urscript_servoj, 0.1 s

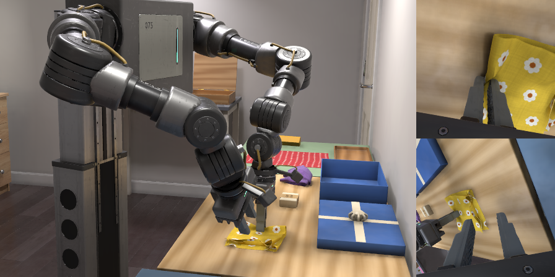R joints 80 55 -104 93 -42 24 -49, 513 -276 120, 0 64 -77, 0 -77 -64, 30. L joints 78 -5 -114 83 -63 -10 10, 444 -26 15, 1 -5 -100, 20 -98 5, 7. Torso joints 785. Base. Camera 957 -1305 523, -45 87 -20, 89 47 1
servoj([1.3896, 0.9513, -1.8130, 1.6168, -0.7417, 0.4228, -0.8470]) # right
rq_move(185) # right
servoj([1.3579, -0.0885, -1.9926, 1.4462, -1.0995, -0.1717, 0.1676]) # left
rq_move(239) # left
set_torso([0.785])
set_base([0.000, 0.000, 0.0000])

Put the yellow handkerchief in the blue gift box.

servoj([1.3897, 0.9508, -1.8131, 1.6154, -0.7419, 0.4239, -0.8474]) # right
servoj([1.3567, -0.0997, -1.9915, 1.4317, -1.1012, -0.1670, 0.1658]) # left
rq_move(250) # left
